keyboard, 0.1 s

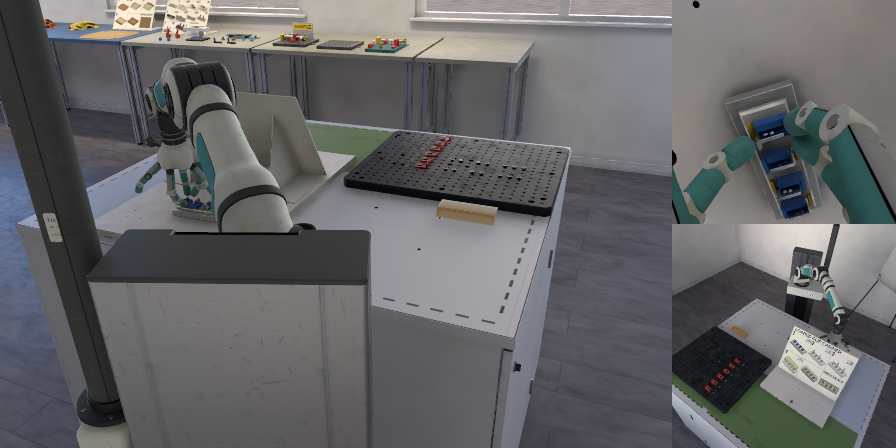R -389 581 1331, 1 99 15, 100 -1 -2, 150, tips 0 -118 127, 13 -5 147, 8 11 146, -69 95 129, -29 -9 147. Base. Camera 624, -2 45 89, 100 4 0

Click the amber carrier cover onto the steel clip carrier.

> r1
